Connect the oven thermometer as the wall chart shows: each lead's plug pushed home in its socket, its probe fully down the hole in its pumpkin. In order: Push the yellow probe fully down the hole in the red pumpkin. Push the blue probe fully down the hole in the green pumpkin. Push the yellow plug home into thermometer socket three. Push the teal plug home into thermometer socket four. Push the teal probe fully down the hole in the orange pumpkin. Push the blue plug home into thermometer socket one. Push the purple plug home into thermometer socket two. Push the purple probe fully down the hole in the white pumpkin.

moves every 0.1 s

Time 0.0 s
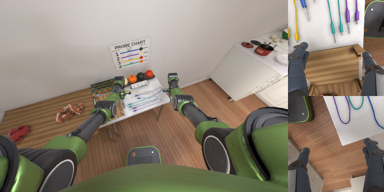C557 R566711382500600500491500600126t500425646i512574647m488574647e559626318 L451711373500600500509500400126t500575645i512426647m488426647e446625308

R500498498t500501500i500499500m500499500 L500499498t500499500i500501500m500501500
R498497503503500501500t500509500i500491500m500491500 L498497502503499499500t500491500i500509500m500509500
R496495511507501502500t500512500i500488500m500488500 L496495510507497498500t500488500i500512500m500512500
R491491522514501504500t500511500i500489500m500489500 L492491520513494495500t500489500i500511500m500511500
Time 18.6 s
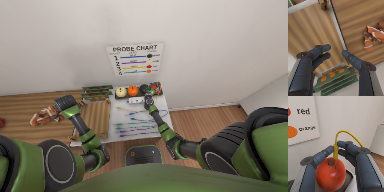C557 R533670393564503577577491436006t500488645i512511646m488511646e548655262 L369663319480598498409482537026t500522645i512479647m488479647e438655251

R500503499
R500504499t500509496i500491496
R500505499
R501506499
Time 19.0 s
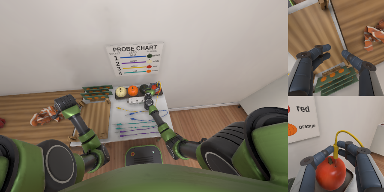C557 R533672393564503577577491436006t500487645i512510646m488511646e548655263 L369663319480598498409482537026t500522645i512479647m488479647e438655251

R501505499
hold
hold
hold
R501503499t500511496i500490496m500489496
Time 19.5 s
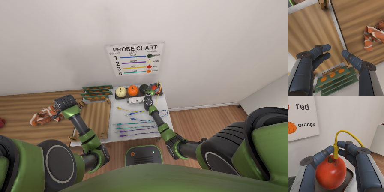C557 R533673393564503577577491436006t500487645i512510646m488511646e548654263 L369663319480598498409482537026t500522645i512479647m488479647e438655251

R501506499t500512495i500489495m500488495
R501508500t500513495i500488495m500487495
R501510500t500515494i500486494m500485494
R502512500t500517492i500485493m500483492
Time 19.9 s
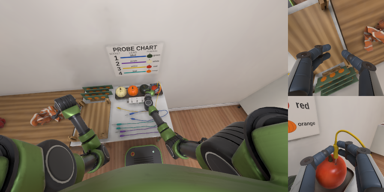C557 R532675394564503577577491436006t500487645i512510646m488511647e548654264 L369663319480598498409482537026t500522645i512479647m488479647e438655251

R502511499t500518492i500485493
R502512499
R502514499
R502515499
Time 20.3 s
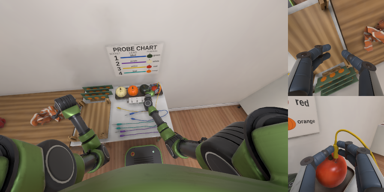C557 R532676394564501577577491436006t500488645i512510646m488510646e548654265 L369663319480598498409482537026t500522645i512479647m488479647e438655252

R502518499t500519491i500486494
R502515500
R502514499
R502513499
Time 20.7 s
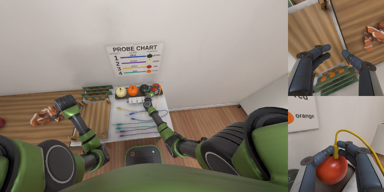C557 R532681394564502577577491436005t500488644i512510646m488511646e547654265 L369663319480598498409482537026t500522645i512479647m488479647e438655251

R502512499
hold
R503512499
hold
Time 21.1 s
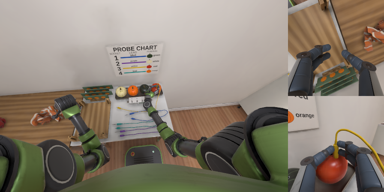C557 R532681395564501577577491436006t500488644i512511646m488511646e547654267 L369663319480598498409482537026t500522645i512479647m488479647e438655252

hold
hold
R502505499
R500500499t500514493i500489495m500487494
R500499499t500505498i500496499m500495499
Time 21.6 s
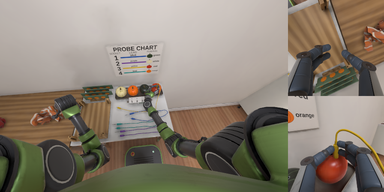C557 R532681394564502577577491436006t500488644i512511646m488511647e547654266 L369663319480598498409482537026t500522645i512479647m488479647e438655252

R500499499t500499500i500501500m500501500
R501499498500500500500t500498500i500502500m500502500
R500499497t500499500i500500499m500500499
R497498494t500499500i500501500m500500499
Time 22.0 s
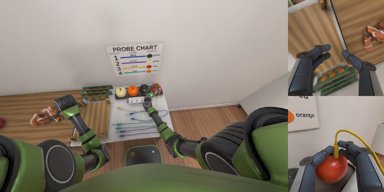C557 R532680393564502577577491436010t500486645i512513646m488513647e547654265 L369663319480598498409482537026t500522645i512479647m488479647e438655251

R491495487t500495500i500506500m500506500
R482491476500499502500t500494500
R473487465501498506500
R464484454501496515500t500498501
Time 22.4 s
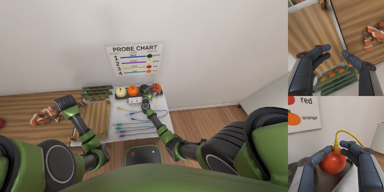C557 R526678386563504578578493437020t500481645i512518646m488518647e548655260 L369663319480598498409482537026t500522645i512479647m488479647e438655250

R457483447500495525500
R454486445496496534500
R453491447492497539500
R455497452487499540500
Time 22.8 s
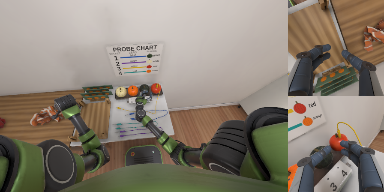C557 R509674368553529580578521441021t500480646i512518646m488519647e554656251 L369663319480598498409482537026t500522645i512479647m488479647e438655251

R458501456483500540500
R461506460480502539500
R463509463477504537500
R465514466474506534500
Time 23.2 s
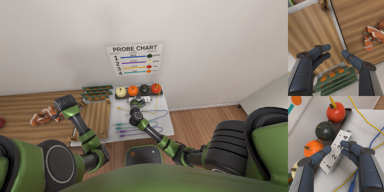C557 R494676352530567568561541432021t500480646i512518646m488519647e555656250 L369663319480598498409482537026t500522645i512479647m488479647e438655251

R466518468471507531500
R469524471468509528500
R472529474467510524500
R477532480468511519500
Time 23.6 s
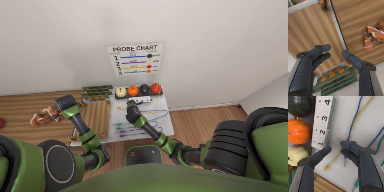C557 R481685341506594535539530413021t500480646i512518646m488519647e551655253 L369663319480598498409482537026t500522645i512479647m488479647e438655251

R483533485471510513500
R490529491477509507500
R495524495484506503500
R499514498491504501500
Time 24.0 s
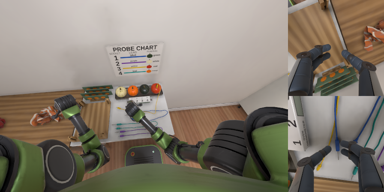C557 R476697336496600505526506404021t500480646i512518646m488519647e545655259 L369663319480598498409482537026t500522645i512479647m488479647e438655251

R501506499
hold
hold
hold
R500505500501499500500
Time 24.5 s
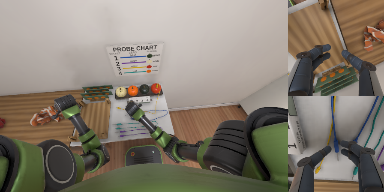C557 R476698336496600501525502403021t500480646i512518646m488519647e545655260 L369663319480598498409482537026t500522645i512479647m488479647e438655251

R500511500501498500500
R500516499
R500517499t500505500i500497501m500495500
R501514499t500506500i500496501m500494500
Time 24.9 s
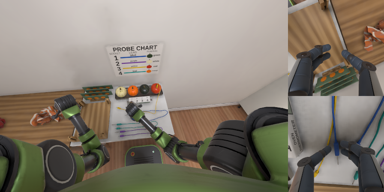C557 R475703336496600502526503404020t500481646i512518646m488518647e545655259 L369663319480598498409482537026t500522645i512479647m488479647e438655251

R501509499t500506500
R501504499t500506500i500494500m500494500
R501503499t500506500m500494500
Rt500501500i500495500m500499500
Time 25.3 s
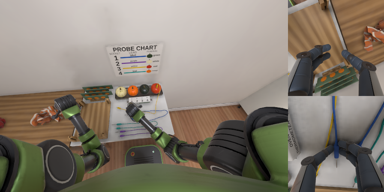C557 R475705337496600502526503404009t500487646i512513647m488513647e545655260 L369663319480598498409482537026t500522645i512479647m488479647e438655251

Rt500502499i500499500m500498499
Rt500508496i500495498m500493497
Rt500515493i500491496m500488495
Rt500519491i500487495m500485494
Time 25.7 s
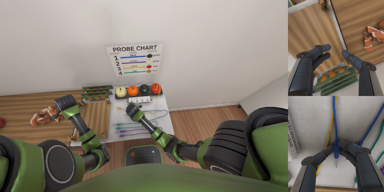C557 R475705337496600502526503404007t500489645i512512646m488513647e545655260 L369663319480598498409482537026t500522645i512479647m488479647e438655251

R501502499500500501500m500485494
Rt500516492
Rt500517492
hold
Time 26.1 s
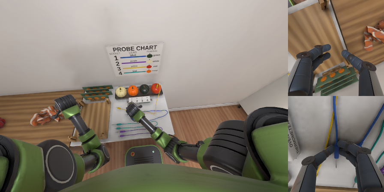C557 R475705337496600502526503404005t500490645i512512646m488512647e545655259 L369663319480598498409482537026t500522645i512479647m488479647e438655251

R501497499502499501500
R501491500504498501500
R502479502508497502500
R504466505513496501500t500514494i500489496m500487495
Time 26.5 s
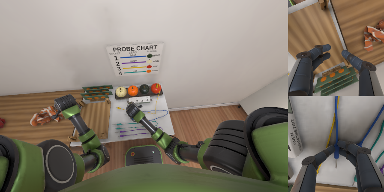C557 R476702337495600506528507404005t500490645i512512646m488513647e547655258 L369663319480598498409482537026t500522645i512479647m488479647e438655251

R509454512520493498500t500511495i500491497m500489496
R513448521526491494500
R516449530531490487500t500512494i500490496m500488495
R518453536532490480500t500514494i500489496m500487495
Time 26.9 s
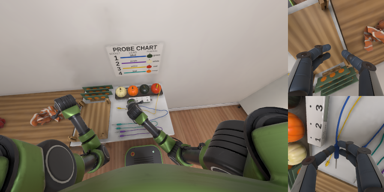C557 R479685345499594535539532414006t500490645i512513647m488513647e550655254 L369663319480598498409482537026t500522645i512479647m488479647e438655251

R520460540531491475500t500516493i500487495m500485494
R521466543529492471500
R522473544527494468500
R522478544525495466500t500516492
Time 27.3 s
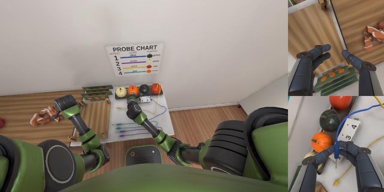C557 R487671361523571567561543433005t500490645i512512647m488513647e549655255 L369663319480598498409482537026t500522645i512479647m488479647e438655251

R523483544522497464500
R523486545519498463500
R524490547516499461500
R525494548513499461500
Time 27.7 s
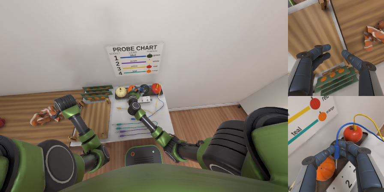C557 R496665378546536581579524444005t500490645i512512647m488513647e544654261 L369663319480598498409482537026t500522645i512479647m488479647e438655251

R525499546510500464500
R524504541506500469500
R520507532503501477500
R516507523500501485500
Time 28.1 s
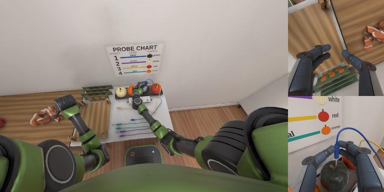C557 R504665392555509583583498445005t500490645i512512647m488513647e541653269 L369663319480598498409482537026t500522645i512479647m488479647e438655250

R509504512t500513494i500489496m500487495
R505502504500500497500t500511495i500491496m500489496
hold
R501499499500500500500
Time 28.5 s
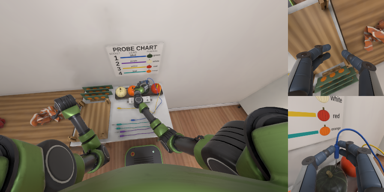C557 R507667397556503583582489444006t500490645i512513647m488513647e540652271 L369663319480598498409482537026t500522645i512479647m488479647e438655250

hold
hold
hold
R500501498
